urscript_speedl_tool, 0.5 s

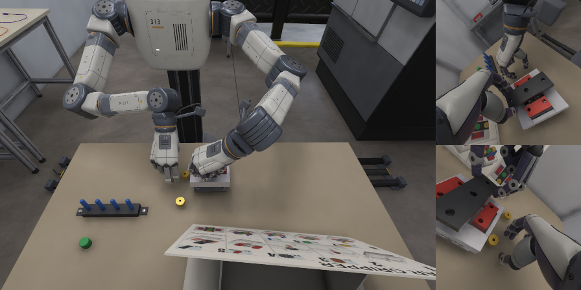R -127 571 403, 0 100 -1, 3 -1 -100, 38, tips 15 20 124, 24 74 125, 6 73 125, -10 40 66, -21 39 60. L -17 503 356, 0 100 8, 100 0 -1, 32, tips 15 -23 124, 22 -70 125, 5 -69 125, -10 -43 56, -22 -42 51. Camera 607, 1 74 67, 100 -1 0

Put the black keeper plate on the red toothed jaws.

speedl(in_tool([0.000, 0.000, 0.000, 0.00, 0.00, 0.00]), a=5) # right
rq_move(153) # right
set_thumb([0.000, 0.000, 0.000]) # right
set_index([0.000, 0.000, 0.000]) # right
set_middle([0.000, 0.000, 0.000]) # right
set_ring([0.000, 0.000, 0.000]) # right
set_little([0.000, 0.000, 0.000]) # right
speedl(in_tool([-0.001, 0.000, 0.020, 0.00, 0.00, 0.00]), a=5) # left
rq_move(211) # left
set_thumb([0.000, 0.000, 0.000]) # left
set_index([0.000, 0.000, 0.000]) # left
set_middle([0.000, 0.000, 0.000]) # left
set_ring([0.000, 0.000, 0.000]) # left
set_little([0.000, 0.000, 0.000]) # left
